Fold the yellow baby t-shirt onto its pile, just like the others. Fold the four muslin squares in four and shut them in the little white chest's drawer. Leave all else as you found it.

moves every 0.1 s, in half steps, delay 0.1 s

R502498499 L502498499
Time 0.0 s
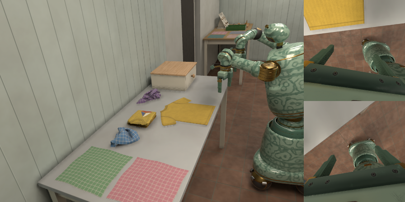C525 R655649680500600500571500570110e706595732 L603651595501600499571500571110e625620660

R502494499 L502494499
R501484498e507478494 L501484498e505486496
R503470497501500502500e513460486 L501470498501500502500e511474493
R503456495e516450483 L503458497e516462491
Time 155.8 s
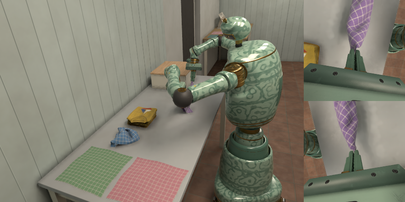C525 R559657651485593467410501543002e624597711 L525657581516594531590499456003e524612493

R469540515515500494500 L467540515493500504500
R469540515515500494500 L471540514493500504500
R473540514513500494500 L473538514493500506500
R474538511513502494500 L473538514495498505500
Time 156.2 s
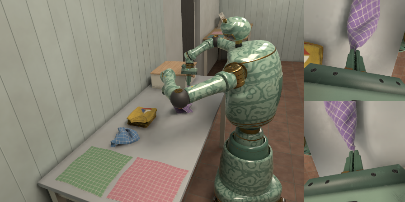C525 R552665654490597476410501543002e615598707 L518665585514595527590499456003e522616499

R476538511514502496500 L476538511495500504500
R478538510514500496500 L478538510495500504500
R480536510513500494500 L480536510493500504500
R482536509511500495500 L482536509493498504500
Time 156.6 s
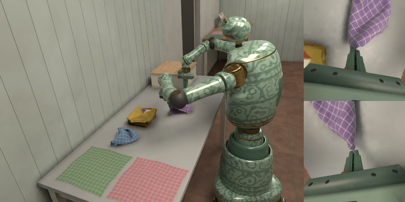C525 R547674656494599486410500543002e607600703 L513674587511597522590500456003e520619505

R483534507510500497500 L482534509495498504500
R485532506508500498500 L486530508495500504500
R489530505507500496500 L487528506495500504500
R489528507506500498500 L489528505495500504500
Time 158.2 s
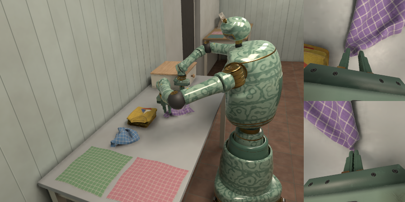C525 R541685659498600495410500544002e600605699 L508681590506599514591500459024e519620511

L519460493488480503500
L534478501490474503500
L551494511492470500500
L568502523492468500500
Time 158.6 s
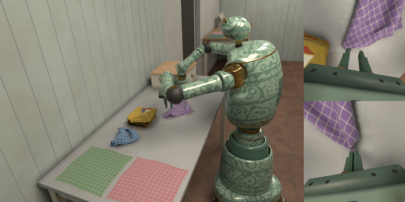C525 R541685659498600495410500544002e600605699 L513674589502600508597500474024e517614514

L580502534492468500500
L587502539492466500500
L587504537492466500500
L581510532494466500500
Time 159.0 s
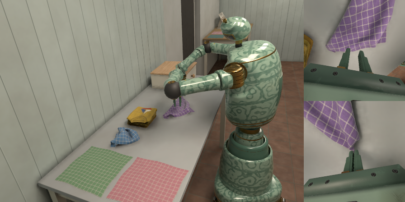C525 R542685659498600495410500544002e600605699 L530675596500600502600500498024e516611527

L571516526496466499500
L563526520500470500500
L557534518500472500500
L552536515499476498500
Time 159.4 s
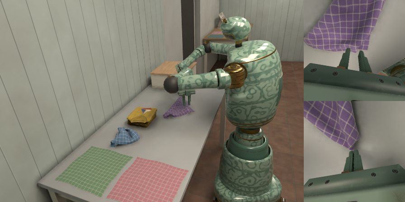C525 R542685659498600495410500544002e600605699 L546681602499600499597501523024e517612538

L543534513501478498500
L525520508502488499500
hold
L502498499500500500500
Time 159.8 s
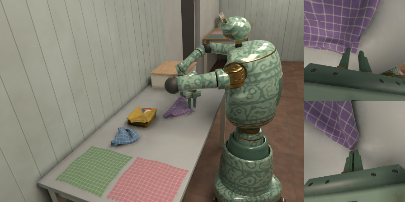C525 R542685659498600495410500544002e600605699 L552685604500600499594500533024e518615542

hold
hold
L500502500
L501512498501502502500
L503524497500504506500
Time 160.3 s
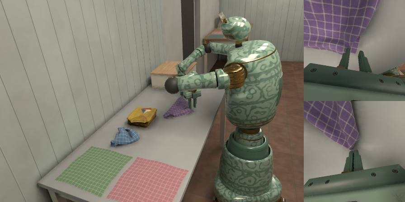C525 R542685659498600495410500544002e600605699 L552686604499600499595501532024e518615542

L505530496498504507500
L505528496498504507500
L503520497
L502510499
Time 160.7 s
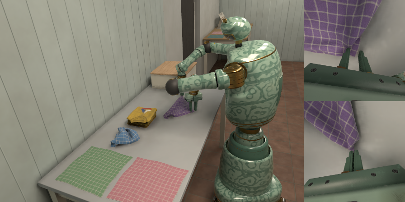C525 R542685659498600495410500544002e600605699 L553692603495600498595506530024e519618544

hold
L500504500
R500500500 L502502499
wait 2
L500502500501500498495
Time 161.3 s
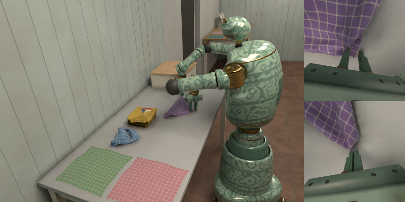C525 R542685659498600495410500544002e600605699 L553692603494600498595506530024e519618545

L498502499
L495504497500500500494
L493504496
L493502496500500500494
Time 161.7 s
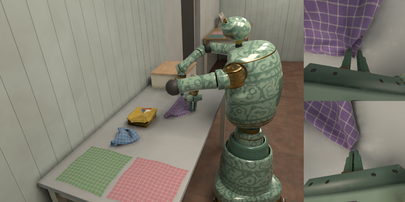C525 R542685659498600495410500544002e600605699 L552692603494600499595506530015e519618544

hold
L495504497499500498497
L493502498
L493502498500500500495
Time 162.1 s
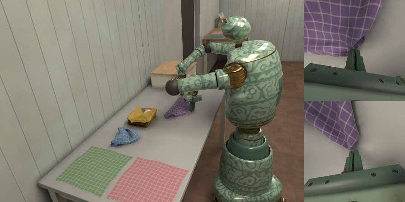C525 R542685659498600495410500544002e600605699 L551692603495600499595505530003e518618543

L495504497
hold
L499502498
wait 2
L499504498
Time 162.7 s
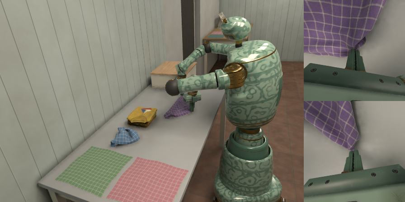C525 R542685659498600495410500544002e600605699 L550692602495600499595506529002e518618542

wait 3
R501486496500494500500 L497486497499504498500
R500472494500486500500 L495470495499506496500
R500462494500482500500 L492456494501508496500
R502458493500482500500 L492450494501510496500
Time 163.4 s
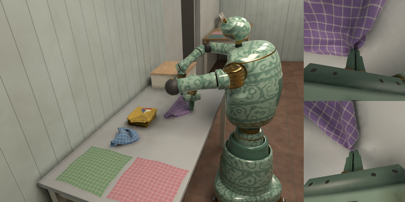C525 R541680658498600495407500536002e600603699 L549686602497600499597503526002e517615540

R504454491500480500500 L488446495501510496500
R504452491500480500500 L486444493499512496500
R504448491500482500500 L483440492499514496500
R506446490500486500500e504466499 L483436492501516498500
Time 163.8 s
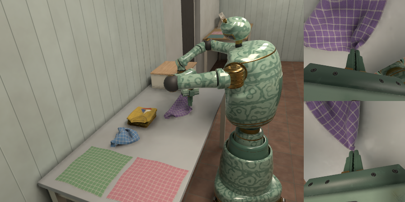C525 R542671657499600495403500525002e601598699 L546676601499600500598501518002e516607536

R508444490e506460498 L479436491502518499500
R508442490500502500500 L474436488502522499500
R509440489500506500500 L470436488504524499500
R511440489500506500500 L468436488504524499500
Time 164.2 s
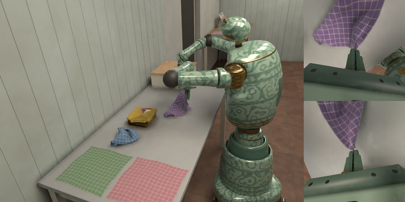C525 R543659654499600495402500522002e602589698 L542662599501600502600499504002e516599530

R509440489500506500500 L468434490502524501500
R509440489500506500500 L466434490502524501500
R509440489499508498500 L467436492502524501500
R508440490499508498500 L469436494504522499500e504484484
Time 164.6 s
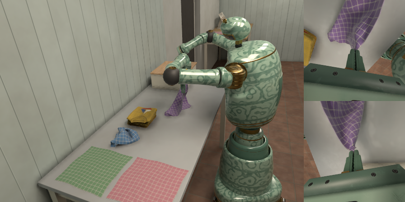C525 R545647652498600495403499526002e604581697 L534649597501600504599499486002e517593524

R506440490500510500500 L470436496502520499500
R506442490498512501500 L472440497502520499500
R506444490498512501500 L475442499502520501500
R504448493498512501500 L475446500502518499500
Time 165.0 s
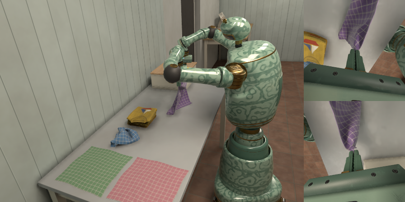C525 R546634650498600494406500534002e606574696 L528635596503600506596499471002e517589522

R502452493498510501500 L475448500502516499500
R502454493498510501500 L478452502502514499500
R502458493498510501500 L482456501502514499500
R502464493498508501500 L486464502500512500500
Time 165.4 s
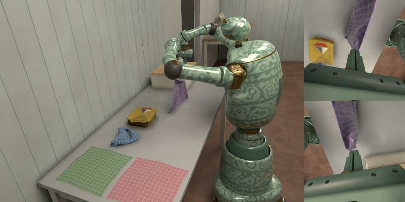C525 R547623648496600493409500542002e608568694 L522624596504600507591499459002e518585522

R501478496 L492478502
L496492501501502502500
hold
hold
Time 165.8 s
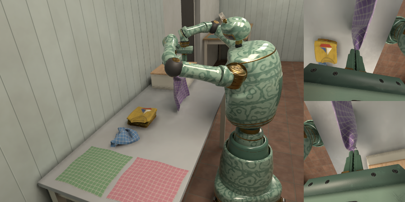C525 R547621648496600492410500543002e609567693 L521621597504600508590500456002e519583522

hold
hold
hold
hold
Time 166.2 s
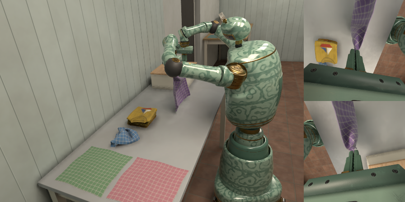C525 R547621648496600492410500543002e609567693 L521621597504600508590500456002e519583522

hold
hold
hold
hold
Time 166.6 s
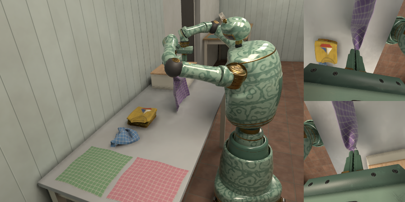C525 R547621648496600492410500543002e609567693 L521621597504600508590500456002e519583522

hold
hold
hold
hold
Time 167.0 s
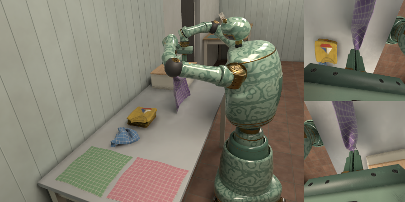C525 R547621648496600492410500543002e609567693 L521621597504600508590500456002e519583522

hold
hold
hold
hold
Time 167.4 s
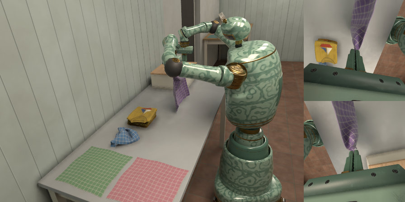C525 R547621648496600492410500543002e609567693 L521621597504600508590500456002e519583522

hold
hold
hold
hold
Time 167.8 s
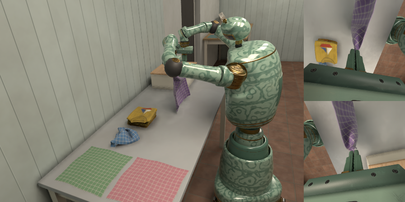C525 R547621648496600492410500543002e609567693 L521621597504600508590500456002e519583522

hold
R515500496 L514500492
R528500490 L527500484
R538500488 L536500480
R539504485e522488506 L539502477
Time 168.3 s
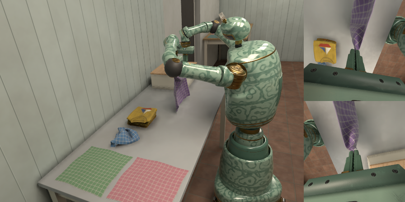C525 R550621647496600492410500543002e611566694 L525621595504600508590500456002e519583520

R541506485499502498500e523490508 L541504476
R545506484e521492507 L543506476
R549508481 L545508475
R551510480500500500500 L549510476
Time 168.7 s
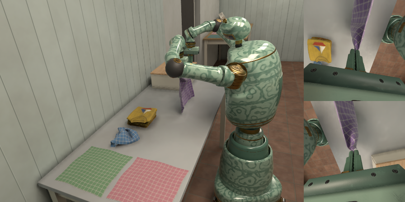C525 R559622643496600492410500544002e616565696 L533622590504600508590500457002e520582515

R550510478501500502500 L551510476501500502500
R551512476504500505500 L551510476504500505500
R551516476505500509500 L549514476504500507500
R548520479505500509500 L546522477504500507500
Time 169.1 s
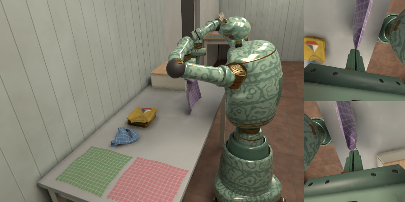C525 R569625638493600494410496544002e620563697 L543625585501600510590504457002e521581511

R524532489499500498500 L524534487499502498500
R494540502494500487500 L494540502495502489500
R465540516494500487500 L465538516495500489500
R451532524496500495500 L451532526e488538516
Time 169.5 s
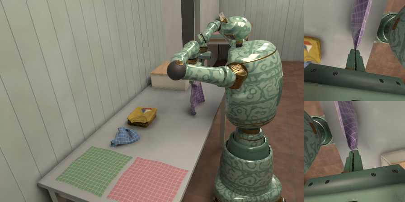C525 R572632637496600493410499544002e617567698 L546632583503600508590501456002e519587512

R449530524 L449528526e488540518
R449532524 L451530526e490538515
R448534522 L449534524e492532510
R450534522 L451534524e494530516
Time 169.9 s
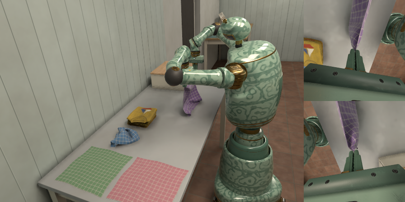C525 R561639642497600492410501544002e611574699 L535639589504600508590499456002e517594515

R454536521 L454536523
R456538520 L456538522
R458538520 L458538520
R460538519 L460538519
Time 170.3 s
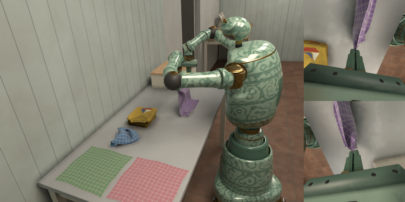C525 R550648648497600492410501544002e606580698 L524648594504600508590499457002e516601518

R463538518 L463536518
R465538516 L465536518
R469536515 L467534517
R470534512 L471534514
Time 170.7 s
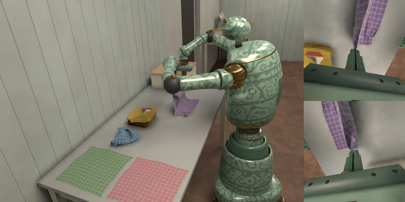C525 R543656651497600492410501544002e602587697 L517655597504600507590499457002e516607522

R472532512 L473532514
R474532511 L476532513
R478530510e488514493 L478530512
R482526509 L482524509
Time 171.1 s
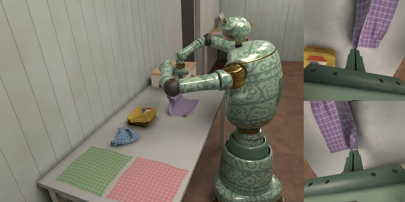C525 R538663654497600492410501544002e598592696 L512663600504600507590500457002e516612525

R489514505 L489514505
hold
R502498499
hold
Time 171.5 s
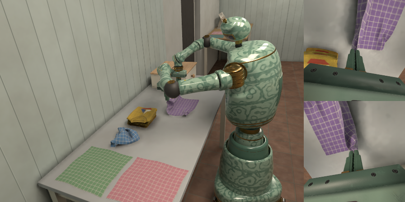C525 R535666655497600492410501544002e597593695 L510666601504600508590500457002e516613525

hold
hold
hold
hold
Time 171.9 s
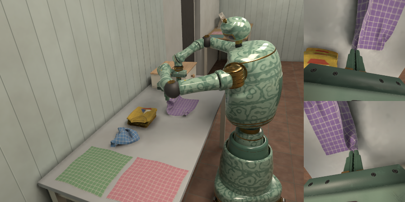C525 R536665655497600492410500544002e597592696 L510666601504600508590500457002e516613525

hold
R493500504 L493500504
R486500510 L486500510
R479502514 L479502514
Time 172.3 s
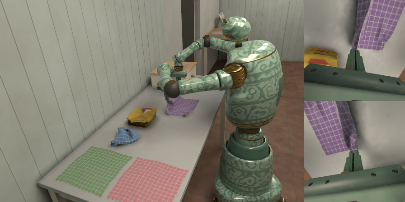C525 R534666656497600492410500544002e597593695 L508666602504600507590500457002e516614527

R478502516 L476502517502500499500
R474502518501500502500 L474502519
R474502518 L474500519
R474502518 L474500518
